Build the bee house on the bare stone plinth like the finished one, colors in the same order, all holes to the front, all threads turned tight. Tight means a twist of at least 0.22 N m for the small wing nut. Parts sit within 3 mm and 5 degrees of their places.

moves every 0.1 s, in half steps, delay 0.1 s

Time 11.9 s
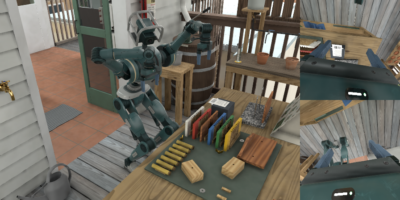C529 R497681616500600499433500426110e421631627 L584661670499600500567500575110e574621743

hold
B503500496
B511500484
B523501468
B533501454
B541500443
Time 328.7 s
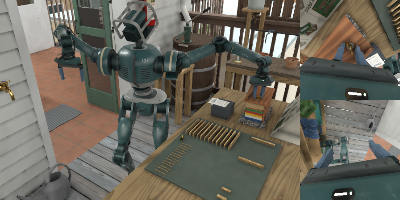C529 R388654592499600500403500523110e361605663 L653691599500600501400500497032e604628655

L500486500500484500500
L496472498500486500518
L479456489500488500500
L454444474500490500500
L428456459500488500500e490478504
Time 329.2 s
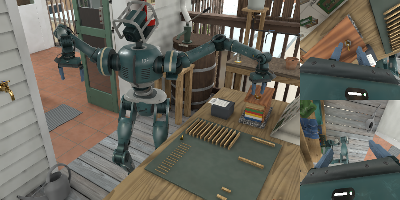C529 R388654592499600500403500523110e361605663 L650684598500600501401500483049e603625655

L411478450500484500500
L403492446500484500500
L401496447499482502500
L401498447499480502500
L401502447500480500500
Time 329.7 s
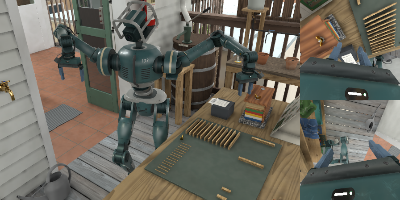C529 R388654592499600500403499523110e361605663 L625679584500600501405500469050e601618655

L400506449499482502500
L399510451499480502500
L399514451499478502500
L398520453499478502500
L399524456499478502500e510508446
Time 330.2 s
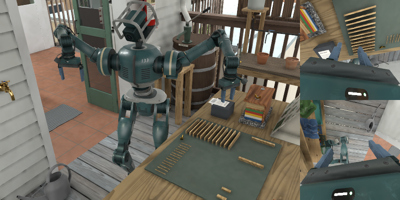C529 R388654592499600500403499523110e361605663 L598682571500600501412500452050e600615646

L400528458500478500500
L400534458498476499500
L401540461497476501500
L405546467499476502500
L407552470499474502500
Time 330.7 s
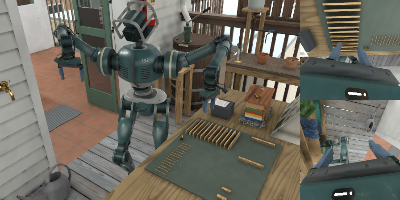C529 R388654592499600500403500523110e361605663 L571691560500600500424500435050e602618628

L411558474499474502500
L414562477499476502500e466494414
L418566479500476500500
L421570482498476499500
L436562488497482501500
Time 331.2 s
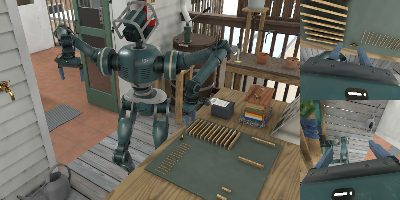C529 R388654592499600500403499523110e361605663 L547707554501600501441501419050e595619604

L453550493499486502500
L476528496
L492510499
hold
hold
